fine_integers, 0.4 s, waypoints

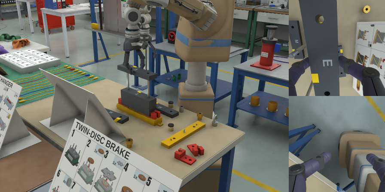R 303 -347 946, -1 0 -100, -100 0 1, 64, tips 0 -19 146, 0 62 147. L 314 314 1073, 1 2 -100, 65 76 2, 43, tips 0 8 146, 0 -51 147. Base. Camera 181 1570 1510, 6 -91 -40, -100 -6 -1
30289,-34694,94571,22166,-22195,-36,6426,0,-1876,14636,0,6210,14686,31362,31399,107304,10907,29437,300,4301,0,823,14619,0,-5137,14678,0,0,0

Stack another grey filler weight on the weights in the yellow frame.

30287,-34808,94558,22177,-22200,-42,6430,0,-1902,14559,0,6202,14692,31775,22506,110153,10932,29435,1,2802,0,-2129,12762,0,-269,13576,-1,-3,-5
